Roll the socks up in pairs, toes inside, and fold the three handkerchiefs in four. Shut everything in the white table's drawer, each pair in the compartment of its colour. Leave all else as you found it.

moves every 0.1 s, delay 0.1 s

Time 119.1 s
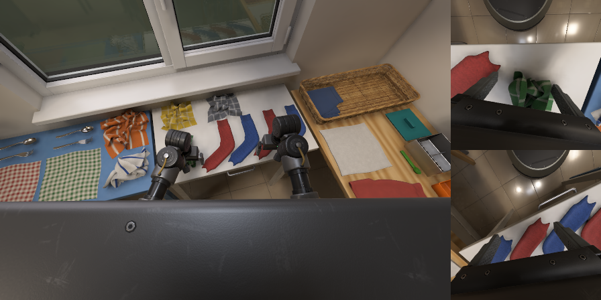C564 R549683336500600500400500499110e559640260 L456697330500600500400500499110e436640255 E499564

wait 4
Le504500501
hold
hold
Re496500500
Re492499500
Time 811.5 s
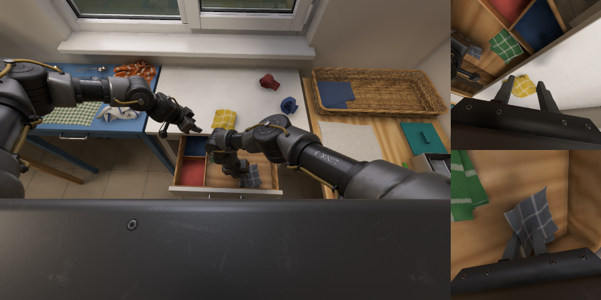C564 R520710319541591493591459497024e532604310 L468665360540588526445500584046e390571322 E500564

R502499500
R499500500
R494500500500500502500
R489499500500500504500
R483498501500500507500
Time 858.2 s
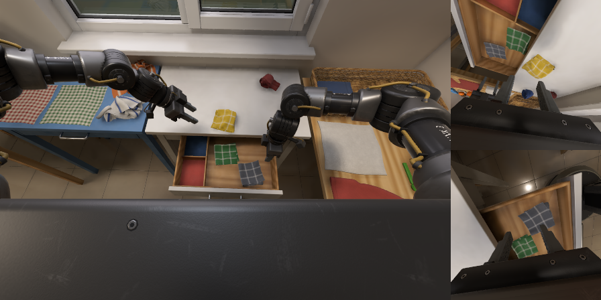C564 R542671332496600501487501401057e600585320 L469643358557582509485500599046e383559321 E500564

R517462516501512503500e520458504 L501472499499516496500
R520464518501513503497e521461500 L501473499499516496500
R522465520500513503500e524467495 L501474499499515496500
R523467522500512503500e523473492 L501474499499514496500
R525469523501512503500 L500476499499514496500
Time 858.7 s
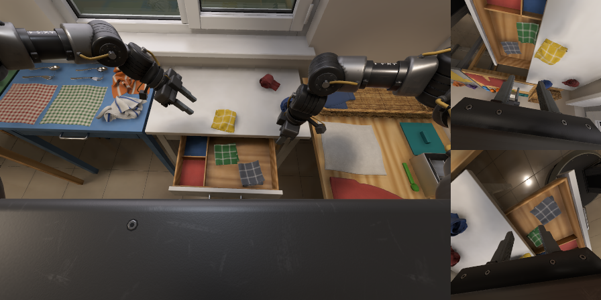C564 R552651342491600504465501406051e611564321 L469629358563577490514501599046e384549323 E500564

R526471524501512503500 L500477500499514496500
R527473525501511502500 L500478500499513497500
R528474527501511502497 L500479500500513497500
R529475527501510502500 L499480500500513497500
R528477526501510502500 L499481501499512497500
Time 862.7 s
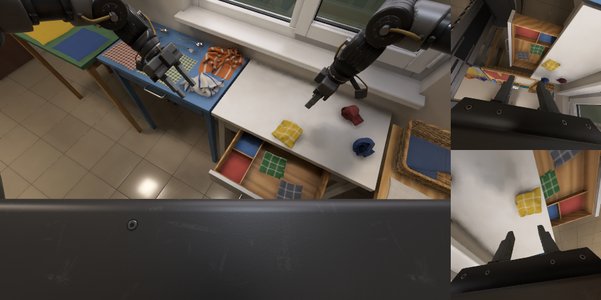C564 R576630363486598511438500422048e625549313 L469611358562571465549500587046e394536327 E500564

R500522500e500521500 L500522500e500521500
R501527500e500525500 L501527500e501525501
R501525500e500523500 L501525500e501523501
R500521500e500520500 L500520500e500520500
R499519500e500520500 L499519499e499520500
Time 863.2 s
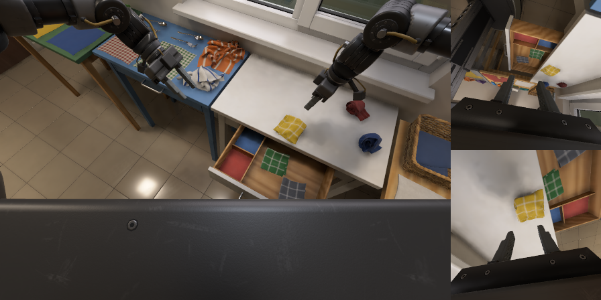C564 R576632363486598511438500422048e625550313 L469613358562571465549500587046e394538327 E500564

R499517499e500518500 L499517499e499517499
R500517500e500518500 L500518500e500518500
R500518500e500518500 L500518500e500519500
R500518500e500518500 L501517500e500518500
R500518500e500518500 L500518500e500518500
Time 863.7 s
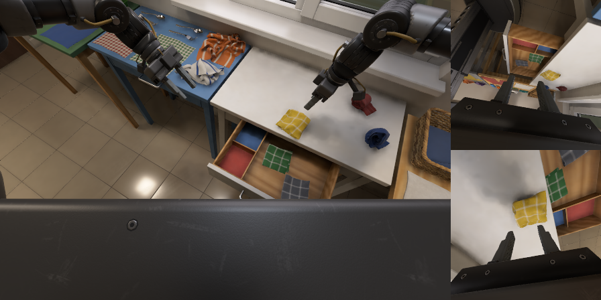C564 R576632363486598511438500422048e625550313 L469613358562571465549500587046e394537327 E500564

R500518499e500519500 L500519500e500519500
R500520500e500521500 L500521500e500521500
R500520500e500521500 L500520500e500521500
R500516500e500517500 L500515500e499517499
R500508500e500510500 L500508500e500510499
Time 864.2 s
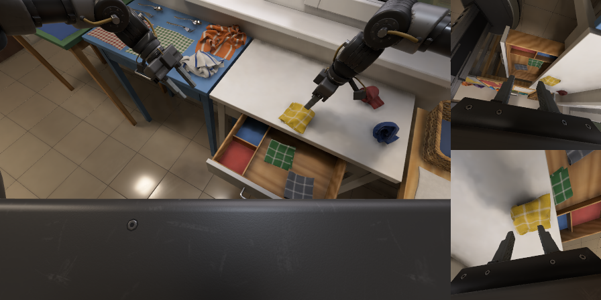C564 R576631363486598511438500422048e625549313 L469612358562571465549500587046e394537327 E500564

hold
hold
R500501499
hold
hold
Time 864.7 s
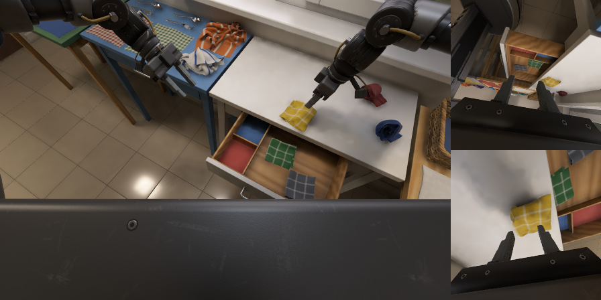C564 R576629363486598511438500422048e625549313 L469611358562571465549500587046e394537327 E500564

E491498
E467491
E437483
E414477
E411476
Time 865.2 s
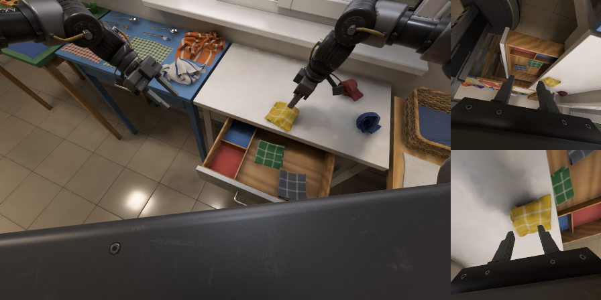C562 R555630373485598509451500413048e612550331 L450612351566571475535500594046e381537309 E491562

E430481
hold
hold
hold
hold
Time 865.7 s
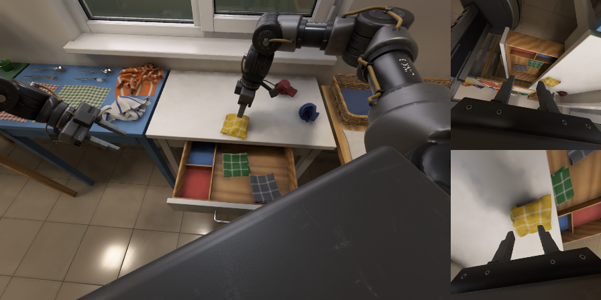C557 R513631382483598504477500403048e580551358 L420613332570571495507500600046e365538272 E475557

hold
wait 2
R498502504
R497505508500501499500
R495509511500502499500
R494511512500502499500
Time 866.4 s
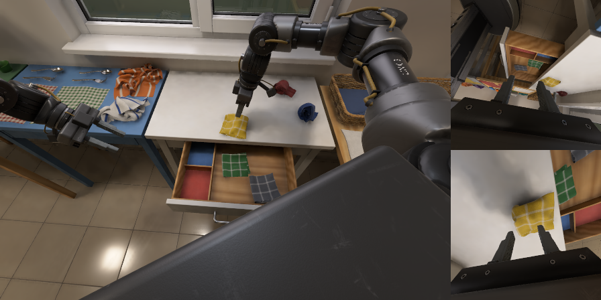C557 R512632384483599504477500403048e578551359 L419613331570571496506500600046e364538271 E474557

R495513511500502499500
R495515509500502499500
R496518507500501499500
R497518505500500499500
R499514504
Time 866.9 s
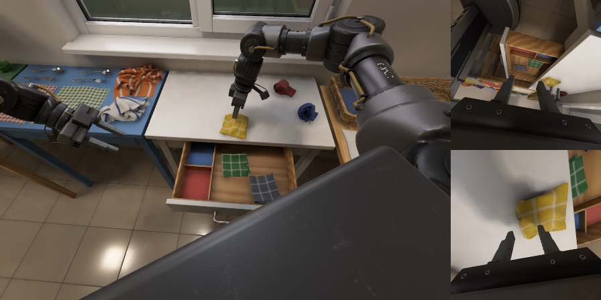C557 R509640389486599503475500403048e571555360 L419613331570571496506500600046e364538271 E474557

R500510502
R500505500
hold
hold
hold
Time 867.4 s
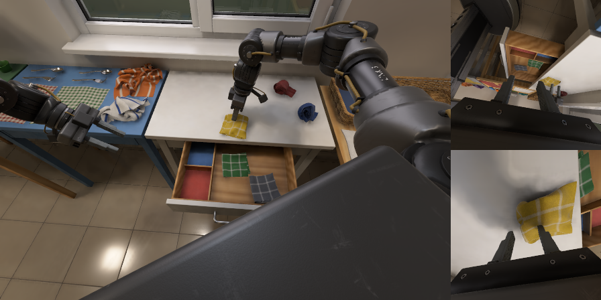C557 R509645390486599504475500403048e569558360 L419613331570571496506500600046e364538271 E474557

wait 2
R500501500500500499500
R500503500
R499504500
R500505500
R500505500
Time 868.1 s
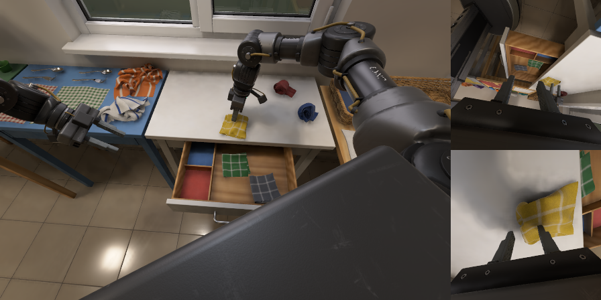C557 R509646390487599504475500403048e568559360 L419613331570571496506500600046e365538271 E474557

R501506500
R500505500
R500505500
R500505500
R500505500
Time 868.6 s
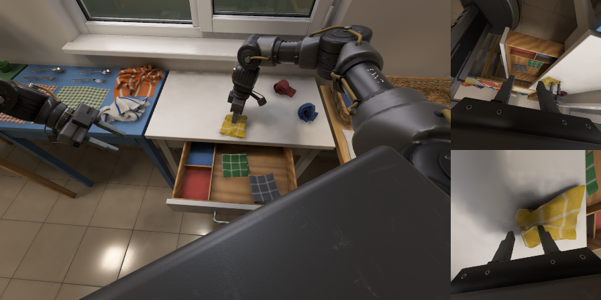C557 R509649390487599504474500403048e568560360 L419613331570571496506500600046e364538271 E474557

R500505500
R500500500
hold
hold
hold
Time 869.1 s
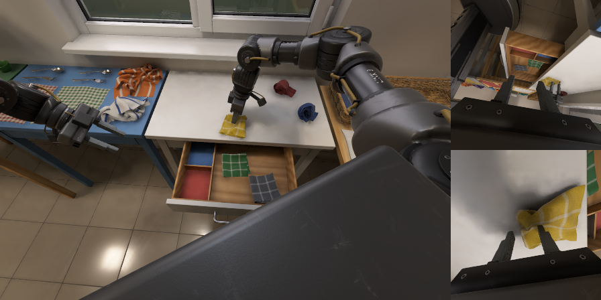C557 R509649390487599503475500403048e568561360 L419613331570571496506500600046e364538271 E474557

hold
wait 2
R500501500
R500502500500500500494
hold
R500502500500500500497
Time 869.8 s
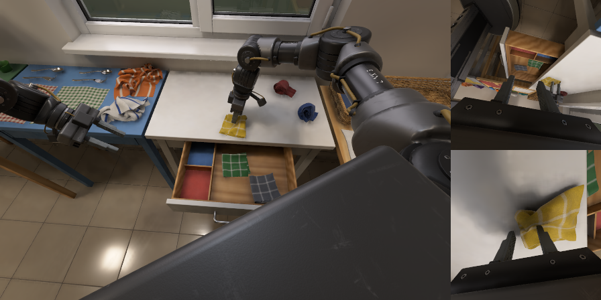C557 R509649390487599503475500403044e568561360 L419613331570571496506500600046e364538271 E474557

hold
R500502500500500500494
hold
R500502501501500500494
hold
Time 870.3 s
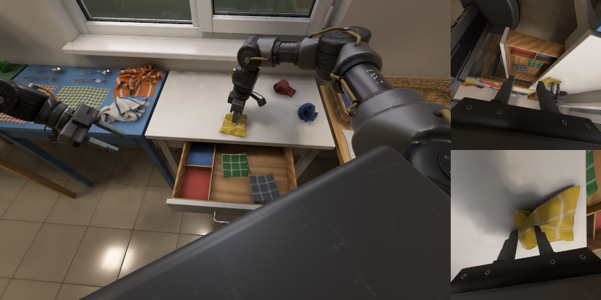C557 R509649390487599503475499403030e568561360 L419613331570571496506500600046e364538271 E474557

R500502500500500500497
R500503500
hold
hold
R501503500500501500494
hold
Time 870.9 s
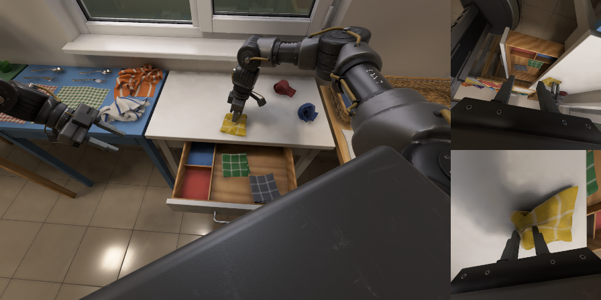C557 R508649390487599503475500403027e568561360 L419613331570571496506500600046e364538271 E474557

R501503501501500499497
hold
R500503500500500500494
hold
R501503500
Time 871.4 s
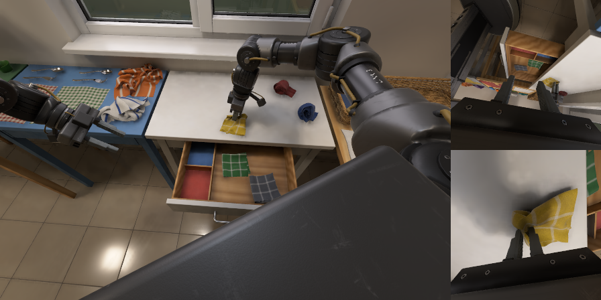C557 R508649391487599504474500403014e568561360 L419613331570571496506500600046e365538271 E474557

hold
R501503500500500499495
hold
hold
hold
